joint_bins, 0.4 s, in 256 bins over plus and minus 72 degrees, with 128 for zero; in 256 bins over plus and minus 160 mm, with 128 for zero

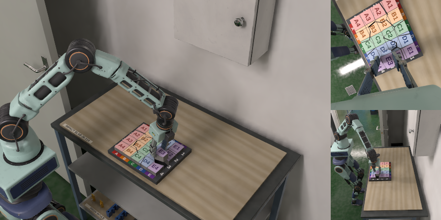R joints 37 45 -13 90 26 58 -142, 425 -326 927, 6 26 -96, 98 -21 0, 45. Torso joints 408. Base. Camera -402 -1083 2094, 58 50 -65, 63 -77 -3

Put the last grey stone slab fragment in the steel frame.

129 128 128 128 127 128 125 69 128 128 128 128
